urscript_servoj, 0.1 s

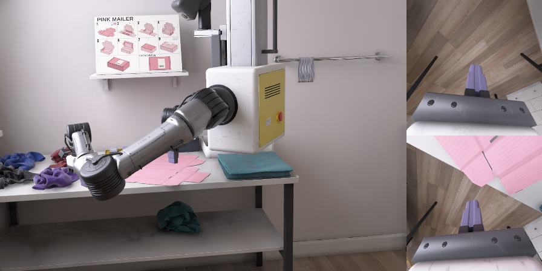R joints 75 28 -91 129 72 -89 120, 346 -51 111, 2 5 -100, -33 -94 -6, 0. L joints 44 54 -44 110 71 -102 24, 474 320 111, -2 -5 -100, -32 -95 5, 0. Torso joints 316. Base. Camera -604 1489 591, 46 -87 -21, -89 -46 -3
servoj([1.3042, 0.4963, -1.5955, 2.2516, 1.2620, -1.5541, 2.0888]) # right
rq_move(255) # right
servoj([0.7674, 0.9389, -0.7635, 1.9156, 1.2341, -1.7867, 0.4269]) # left
rq_move(255) # left
set_torso([0.316])
set_base([0.000, 0.000, 0.0000])

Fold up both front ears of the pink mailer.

servoj([0.7659, 0.9403, -0.7627, 1.9179, 1.2339, -1.7848, 0.4277]) # left
set_base([0.000, 0.000, -0.0911])
